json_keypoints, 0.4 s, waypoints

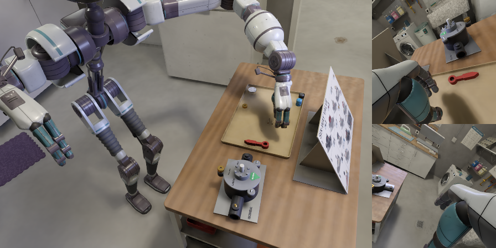R 496 -455 1293, 0 0 -100, 100 0 0, 119, tips 21 -14 152, 30 130 154, 6 130 155. L 766 320 889, 0 0 -100, -66 75 0, 36, tips 22 -30 153, 33 -86 155, 9 -86 154. Base. Camera 1124 -569 1795, -52 49 -69, 76 64 -12
{"right": {"points": [495.7, -455.1, 1413.1, 426.4, -455.0, 1293.0, 565.4, -455.0, 1293.2], "thumb": [21.3, -13.6, 151.9], "index": [29.9, 129.6, 153.6], "middle": [5.8, 130.3, 154.5]}, "left": {"points": [765.7, 320.5, 1008.8, 747.0, 340.9, 888.7, 784.4, 298.9, 888.9], "thumb": [21.7, -29.6, 153.1], "index": [33.3, -86.3, 154.9], "middle": [9.1, -86.1, 154.0]}, "base": [0.0, 0.0, 0.000]}

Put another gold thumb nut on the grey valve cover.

{"right": {"points": [495.7, -454.9, 1413.1, 426.3, -454.8, 1293.1, 565.3, -454.9, 1293.2]}, "left": {"points": [778.4, 415.4, 989.1, 756.6, 432.6, 869.0, 799.7, 396.8, 869.2], "thumb": [22.3, -29.5, 153.0], "middle": [8.5, -85.4, 154.2]}, "base": [-0.1, 0.0, 0.000]}
